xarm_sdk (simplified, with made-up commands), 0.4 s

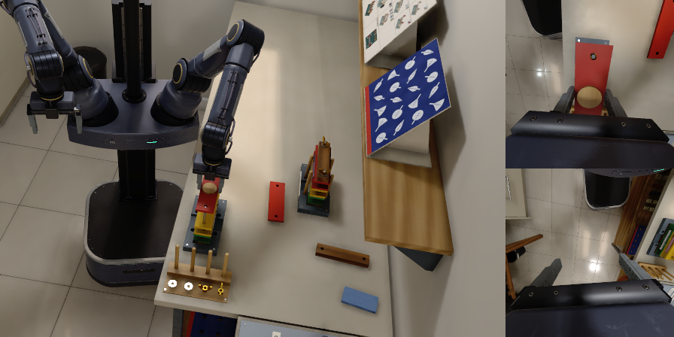R 391 -213 382, 0 0 -100, 0 100 0, 110. L 472 231 201, 1 0 -100, 26 96 0, 55. Base. Camera 1623 23 1535, -66 19 -72, 15 98 13
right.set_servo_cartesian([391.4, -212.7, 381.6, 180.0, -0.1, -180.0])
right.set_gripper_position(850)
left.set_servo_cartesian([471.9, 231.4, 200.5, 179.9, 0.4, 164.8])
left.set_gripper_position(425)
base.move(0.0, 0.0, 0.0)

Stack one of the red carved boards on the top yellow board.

right.set_servo_cartesian([391.5, -212.9, 381.5, 180.0, -0.1, -180.0])
left.set_servo_cartesian([472.6, 231.8, 155.6, 179.9, 0.4, 164.8])
left.set_gripper_position(309)
